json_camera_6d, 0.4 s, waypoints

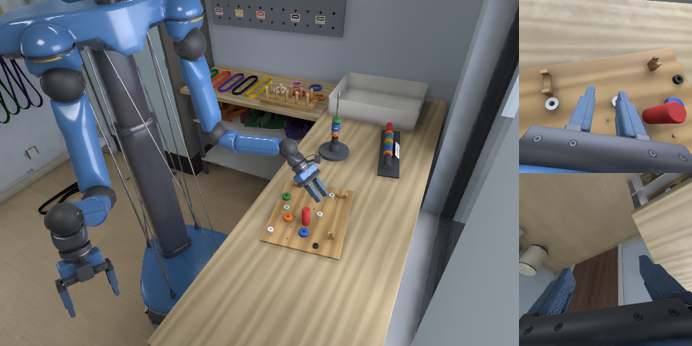R -410 315 864, 17 94 30, 79 -31 54, 94. L 236 89 1336, 57 82 6, -67 50 -55, 32. Base. Camera 1003, -6 -78 -63
{"right": {"position": [-0.410, 0.315, 0.864], "rotation": [-0.595, -0.145, 0.790, 0.786, -0.307, 0.536], "gripper": 0.094}, "left": {"position": [0.236, 0.089, 1.336], "rotation": [0.480, -0.273, -0.833, -0.666, 0.504, -0.549], "gripper": 0.032}, "base": [0.000, 0.000, 0.000]}

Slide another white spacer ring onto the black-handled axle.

{"right": {"position": [-0.410, 0.315, 0.864], "rotation": [-0.595, -0.145, 0.790, 0.786, -0.308, 0.536], "gripper": 0.094}, "left": {"position": [0.233, 0.125, 1.321], "rotation": [0.481, -0.273, -0.833, -0.673, 0.495, -0.550], "gripper": 0.032}, "base": [0.000, 0.000, 0.000]}
